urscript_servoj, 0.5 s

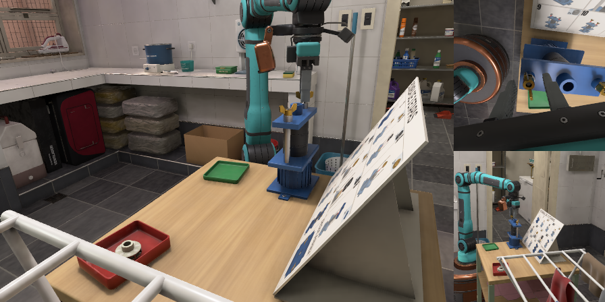R joints -17 -7 101 0 86 106, 567 154 1018, 0 0 -100, 100 2 0, 42. Camera 1333 107 1170, -91 -18 -36, -18 98 -5
servoj([-0.2975, -0.1146, 1.7542, -0.0034, 1.4999, 1.8510])
rq_move(158)

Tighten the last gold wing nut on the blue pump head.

servoj([-0.2832, -0.1404, 1.7609, -0.0038, 1.5212, 1.8017])
rq_move(139)
